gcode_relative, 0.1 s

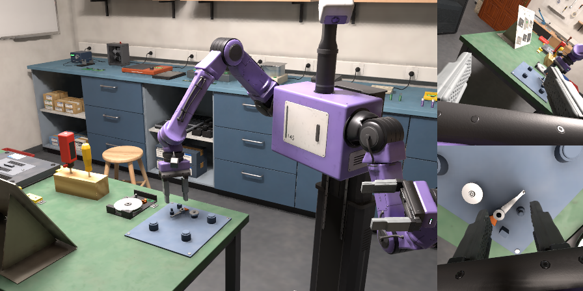R 529 -158 62, 7 20 -98, 97 -26 2, 50. L 368 456 257, 78 -62 -7, -56 -75 36, 94. Base. Camera 1106 973 698, -52 -79 -34, -84 55 0

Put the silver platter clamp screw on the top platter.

T1 G91 G1 X-8.7 Y10.6 Z0.0 A-2.8 B0.2 C6.0 S42.2
